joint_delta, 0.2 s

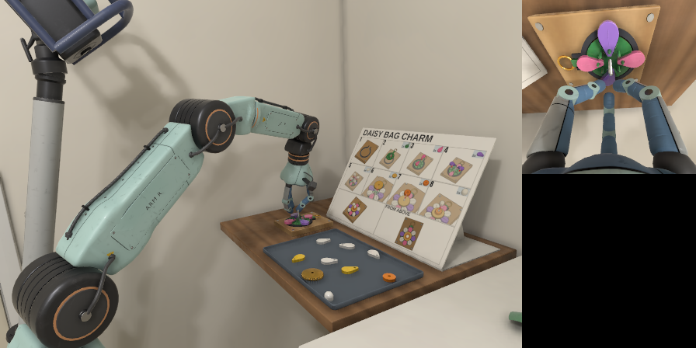R joints -22 33 58 9 72 -125, 578 276 53, 0 25 -97, -80 58 15, 13, tips 0 -15 147, 13 8 146, -11 7 147. Torso joints 63. Base. Camera 27 -596 390, 45 87 -22, 88 -47 -7

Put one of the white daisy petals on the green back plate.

R498503495499502502522t500489500i509505500m489506500 B500500500
